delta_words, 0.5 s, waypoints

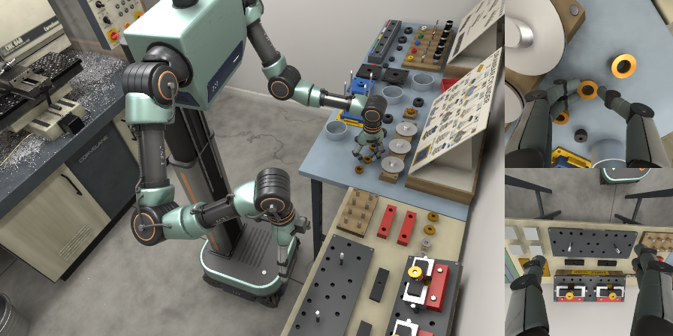R -13 768 410, 12 99 -2, 39 -2 92, 126, tips 0 -75 146, 12 74 147, -12 74 147. L 287 999 891, -1 100 0, -99 -1 -16, 24, tips 0 21 145, 12 -20 146, -12 -20 146. Base. Camera 1866, -11 74 66, 99 15 0

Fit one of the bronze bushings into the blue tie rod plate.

R right 0 tipaway 0 L right 1 up 77 away 26 cw 4 close 15t500489497i500509498m500508498 B500500500
